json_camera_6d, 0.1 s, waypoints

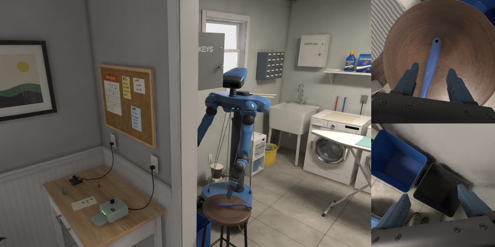R -173 328 2191, -23 97 0, -97 -23 4, 94. L 313 530 1780, -31 95 6, 15 -1 99, 56. Camera 1770, 0 -95 -30
{"right": {"position": [-0.173, 0.328, 2.191], "rotation": [-0.035, -0.009, -0.999, -0.973, -0.227, 0.036], "gripper": 0.094}, "left": {"position": [0.313, 0.530, 1.780], "rotation": [-0.938, -0.315, 0.143, 0.154, -0.011, 0.988], "gripper": 0.056}}

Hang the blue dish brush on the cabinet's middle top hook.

{"right": {"position": [-0.173, 0.328, 2.191], "rotation": [-0.035, -0.009, -0.999, -0.973, -0.227, 0.036], "gripper": 0.094}, "left": {"position": [0.308, 0.549, 1.775], "rotation": [-0.915, -0.389, 0.106, 0.165, -0.123, 0.978], "gripper": 0.056}}
